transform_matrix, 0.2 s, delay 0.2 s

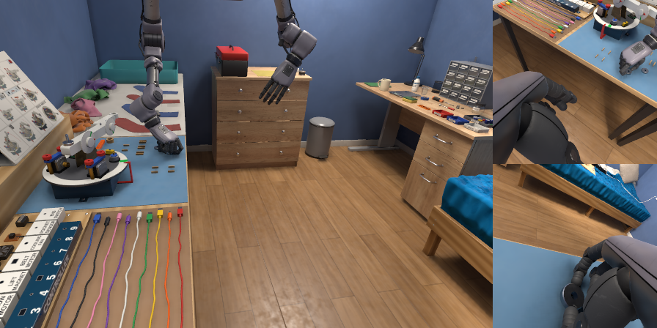R 185 -195 -3, 0 0 -100, 51 86 0, 15, tips 16 23 108, 22 64 109, 5 44 70, -11 40 62, -27 38 56. L 180 210 268, -53 -26 -81, -77 55 32, 96, tips 15 12 123, 26 -105 124, 5 -106 125, -16 -106 122, -40 -102 103. Base. Camera 1364 -141 568, -86 20 -46, 20 98 5
right matrix: -0.859 0.512 0.000 0.185 0.512 0.859 0.003 -0.195 0.001 0.002 -1.000 -0.003; gripper: 0.015; thumb: 0.016 0.023 0.108; index: 0.022 0.064 0.109; middle: 0.005 0.044 0.070; ring: -0.011 0.040 0.062; little: -0.027 0.038 0.056
left matrix: -0.361 -0.769 -0.528 0.180 -0.791 0.552 -0.264 0.210 0.494 0.323 -0.807 0.268; gripper: 0.096; thumb: 0.015 0.012 0.123; index: 0.026 -0.105 0.124; middle: 0.005 -0.106 0.125; ring: -0.016 -0.106 0.122; little: -0.040 -0.102 0.103
base: 0.000 0.000 0.000

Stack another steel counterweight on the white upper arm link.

right matrix: -0.859 0.512 0.001 0.185 0.512 0.859 0.004 -0.194 0.001 0.004 -1.000 -0.001; gripper: 0.013; thumb: 0.016 0.024 0.108; index: 0.022 0.061 0.108; middle: 0.005 0.044 0.066; ring: -0.011 0.041 0.059; little: -0.027 0.039 0.054
left matrix: -0.361 -0.769 -0.528 0.180 -0.791 0.552 -0.263 0.211 0.494 0.323 -0.807 0.269
